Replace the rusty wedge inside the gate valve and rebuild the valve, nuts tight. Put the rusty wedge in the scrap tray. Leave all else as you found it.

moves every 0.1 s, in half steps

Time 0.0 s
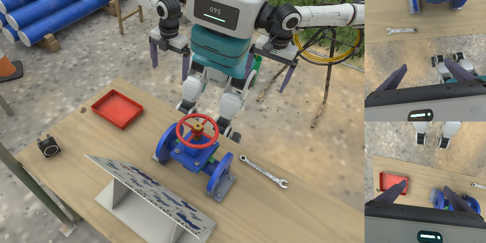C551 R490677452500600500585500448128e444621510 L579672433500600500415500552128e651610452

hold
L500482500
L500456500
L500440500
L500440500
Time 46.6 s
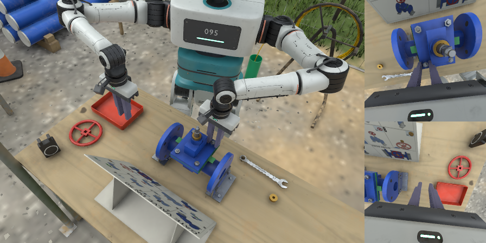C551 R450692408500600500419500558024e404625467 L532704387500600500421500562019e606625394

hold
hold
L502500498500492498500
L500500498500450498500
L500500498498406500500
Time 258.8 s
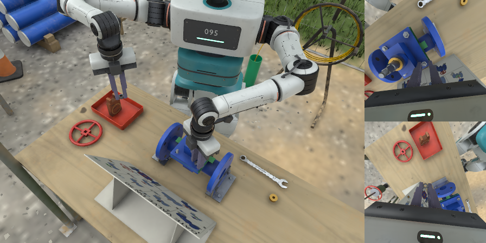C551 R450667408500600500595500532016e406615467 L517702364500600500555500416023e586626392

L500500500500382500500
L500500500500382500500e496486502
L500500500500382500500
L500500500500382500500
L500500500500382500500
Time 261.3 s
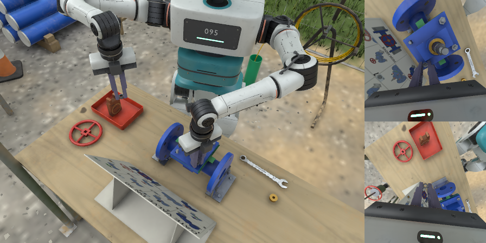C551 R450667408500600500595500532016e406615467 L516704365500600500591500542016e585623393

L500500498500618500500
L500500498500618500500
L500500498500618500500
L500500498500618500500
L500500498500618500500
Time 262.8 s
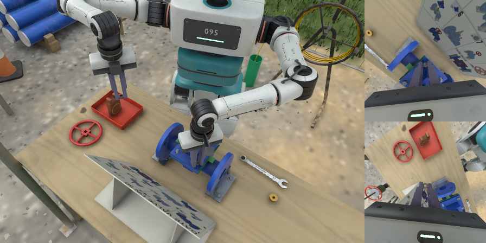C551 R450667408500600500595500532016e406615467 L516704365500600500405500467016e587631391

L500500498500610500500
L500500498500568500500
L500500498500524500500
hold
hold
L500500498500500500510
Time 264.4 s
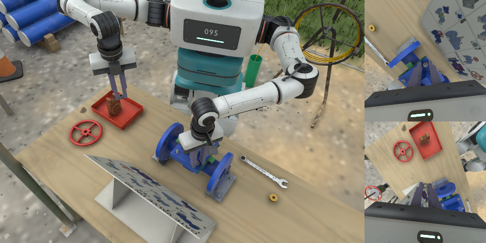C551 R450667408500600500595500532016e406615467 L517702364500600500409500458023e587629392

L500500500500386500500
L500500500500386500500
L500502502500386502500
L500500500500386502500
L500500500500386500500e496486502
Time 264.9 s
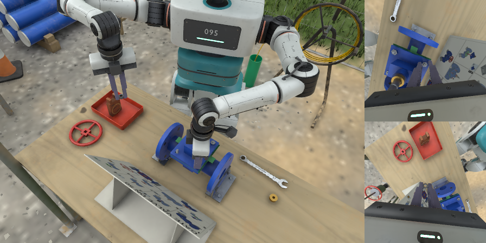C551 R450667408500600500595500532016e406615467 L517702364500600500505500400023e587628392

L500500500500386500500
L498500500500386500500
L500500500500386500500
L500500500500388500500
L500500500500388500500
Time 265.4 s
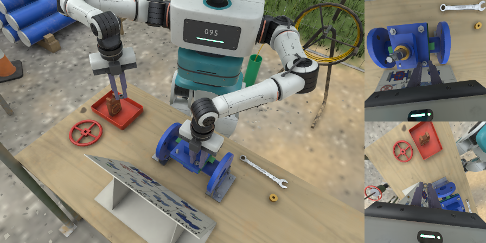C551 R450667408500600500595500532016e406615467 L517702364500600500590500457023e586625392

L500500500500386500500
L500500500500386500500
L500500500500386500500e496482504
L500500500500392500500
L498506502500418500500
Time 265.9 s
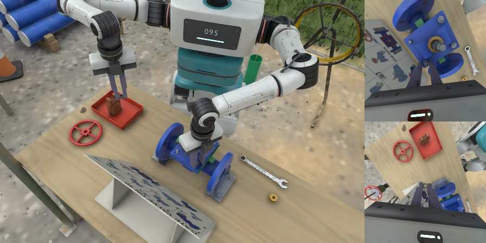C551 R450667408500600500595500532016e406615467 L517702364500600500582500558023e585622393

L500510504500450500500
L500508504500476500500
L500502502500494500477
L500500500
hold
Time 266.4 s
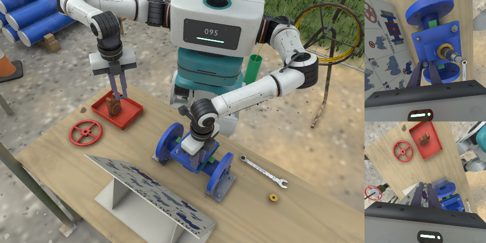C551 R450667408500600500595500532016e406615467 L517703365500600500566500575023e585621393

L500500500500500500500
hold
hold
L500500500500508500500
L500500500500548500500
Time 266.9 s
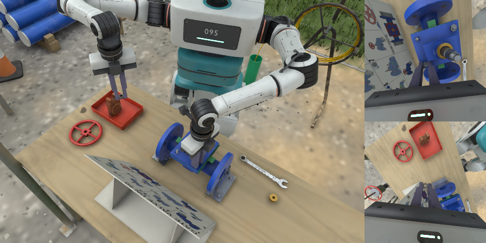C551 R450667408500600500595500532016e406615467 L517703365500600500571500570016e585622393

L500500500500592500500
L500500500500612500500
L500500500500614500500
L500500500500614500500
L500500500500614500500
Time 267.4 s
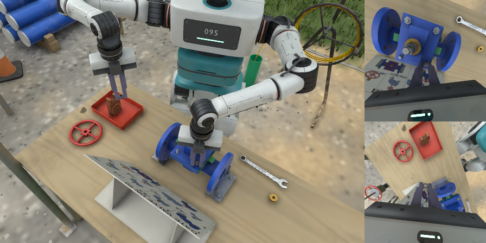C551 R450667408500600500595500532016e406615467 L516703365500600500599500484016e585625392

L500500500500616500500
L500500500500616500500
L502500500500614500500
L502500500500614500500e502500500
L502500500500616500500
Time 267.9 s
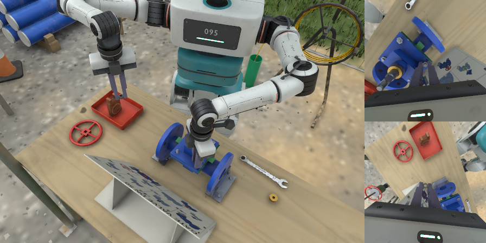C551 R450667408500600500595500532016e406615467 L516704365500600500521500402016e586627392

L502500500500616500500
L502500498500614500500
L502500498500614500500
L502500498500616500500
L502500498500616500500
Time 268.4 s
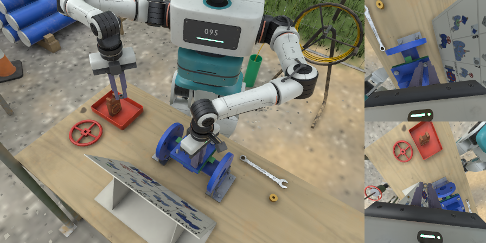C551 R450667408500600500595500532016e406615467 L516704365500600500430500429016e587630392

L502500498500614500500
L502500498498614500500
L502500498498614500500
L500500498500606500500
L500500498500568500500
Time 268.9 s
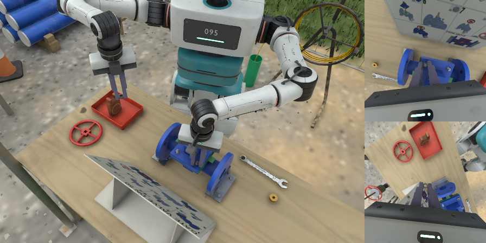C551 R450667408500600500595500532016e406615467 L516704365500600501405500531016e587632391

hold
L500500498498508500500
hold
L500500498498504500510
L500500498500504500506
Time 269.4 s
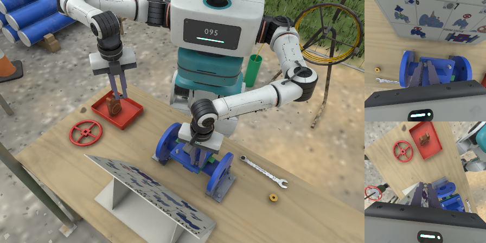C551 R450667408500600500595500532016e406615467 L516704365500600500406500535016e587632391

hold
hold
R506502498 L500498500
R526514484500496500500 L502480496
R549526467500492500500 L506462490
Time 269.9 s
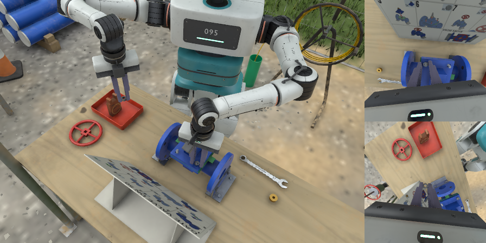C551 R454669405500600500594500534016e407615465 L517701364500600500407500537022e587631391

R569534455500490500500e537492437 L518454474500498500500
R581538451500490500500e547494429 L535454465500498500528
R583542449500490500500e553500427 L566454483500496500500e556470503
R583542449498490500500 L592458511500496500500
R585540449498488500500 L602456526500494500500
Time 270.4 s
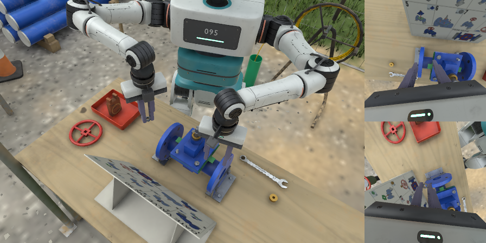C551 R473679393499600501591500542016e421614446 L530689360500600500406500534050e599624393

R585540447498488498500 L604456528500494500500
R583542447498488498500 L604458526502494498500
R579540449498490500500 L602458528502494498500
R571534455498492500500 L602458528502494498500
R557528465498492498500e554512469 L604458528502494500500
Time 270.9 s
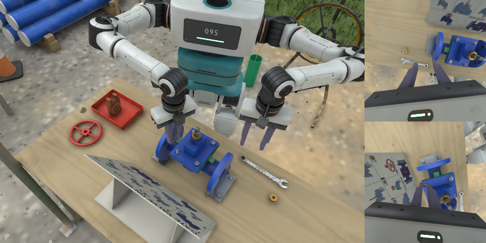C551 R497691379500600501586500551016e440620429 L562676368499600499404500528050e626621401

R532516479 L604456528502494500500
L602458526502494498500e571492553
L590462525502494498500
L572470519
L542484511502498498500
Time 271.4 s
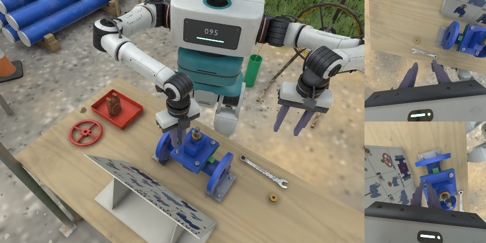C551 R499692377500600500585500552016e444621427 L586667375499600500403499524050e645621415

L514494504
hold
hold
R500520500
R500540500
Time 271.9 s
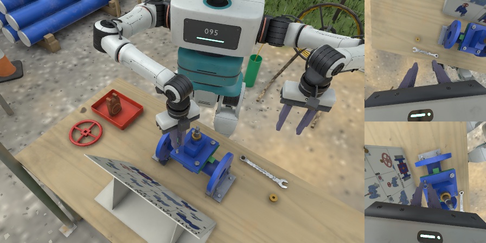C551 R499695377500600500585500552016e444621427 L586666375500600500403500523050e645621415

R500544500
R500536500
R500530502
R500524500
R500512500
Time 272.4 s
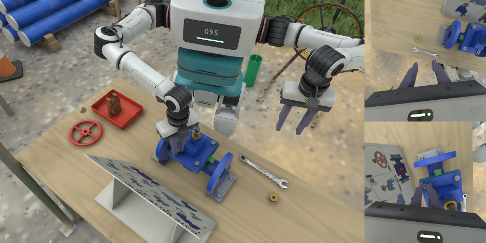C551 R499703377500600500585500552016e443626426 L586666375500600500403500523050e645621415

hold
R500502502
hold
R500502502500508500500
R500502502500548500500
R498502500500590500500
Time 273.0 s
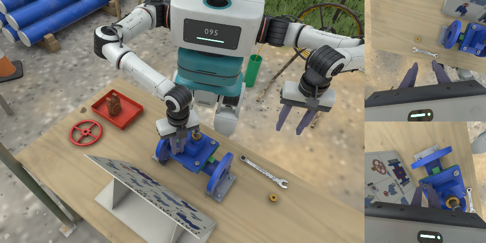C551 R499703377500600500595500530016e443626426 L586666375500600500403500523050e645621415

R498502502500610500500e504488500
R498502502500614500500
R498502502502614500500
R498502502502614500500e506486500
R498502502500614500500
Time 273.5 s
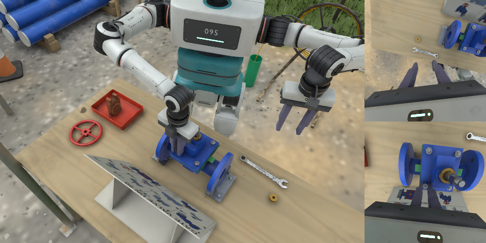C551 R499703377500600500572500431016e444623427 L586666375500600500403500523050e645621415

R498502502500614500500
R498502502500616500500
R498502502500616500500e506484502
R498502502500614500500 L500500500
R498502502500614500500
